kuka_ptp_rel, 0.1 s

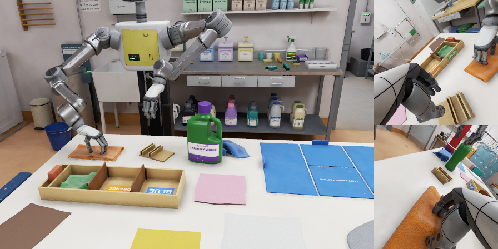R joints 48 42 -63 86 93 -50 -50, 625 -127 21, 1 4 -100, 5 100 4, 52, tips 13 16 134, 25 84 136, 6 84 135, -11 84 132. L joints 94 62 -124 129 21 -47 107, 570 159 202, 0 0 -100, -96 29 0, 31, tips 15 -27 134, 25 -74 135, 7 -74 135, -11 -74 131. Torso joints 892. Base. Camera 1935 547 746, -91 -14 -40, -14 99 -4

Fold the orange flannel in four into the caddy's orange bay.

R: GRIP(32.6)
R: SET_index({index_x 0.0, index_y -1.2, index_z 0.0})
R: SET_middle({middle_x 0.0, middle_y -1.1, middle_z 0.0})
R: SET_ring({ring_x 0.0, ring_y -1.2, ring_z 0.0})
L: GRIP(30.5)
